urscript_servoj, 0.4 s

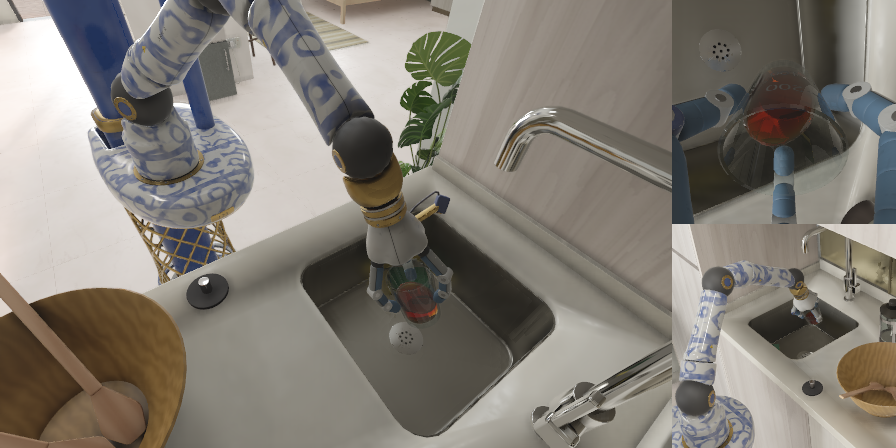R joints -32 42 -30 83 38 36 29, 689 153 255, 43 14 -89, 69 -69 22, 61, tips 0 -39 146, 33 19 146, -33 19 146. Torso joints 532. Camera 820 -145 710, -51 47 -72, 66 75 3
servoj([-0.5535, 0.7337, -0.5155, 1.4547, 0.6712, 0.6268, 0.4989])
rq_move(145)
set_thumb([0.000, -0.039, 0.146])
set_index([0.033, 0.019, 0.146])
set_middle([-0.033, 0.019, 0.146])
set_torso([0.532])

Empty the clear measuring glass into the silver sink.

servoj([-0.2933, 0.7764, 0.0096, 1.5938, 0.9000, 0.0194, 0.1313])
rq_move(172)
set_thumb([0.000, -0.025, 0.143])
set_index([0.018, 0.008, 0.141])
set_middle([-0.017, 0.009, 0.141])
